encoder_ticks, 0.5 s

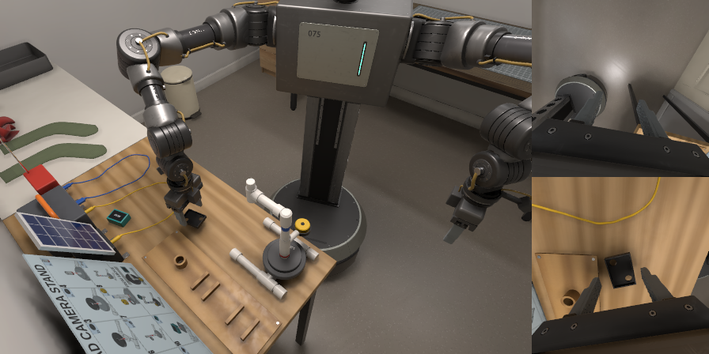R joints 98 35 -125 91 -59 6 64, 550 -319 824, 1 0 -100, -99 14 -1, 70. L joints 117 49 -127 112 -69 11 41, 480 374 944, 0 0 -100, 95 -31 0, 60. Torso joints 712. Base. Camera 1013 90 1587, -64 -23 -73, -31 95 -2
3162,2445,625,3085,1375,2112,2774,70,3382,2603,606,3318,1259,2170,2516,60,712,0,0,2048

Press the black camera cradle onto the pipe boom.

3120,2434,622,3053,1396,2097,2761,70,3383,2604,606,3319,1259,2170,2516,60,712,0,0,2048
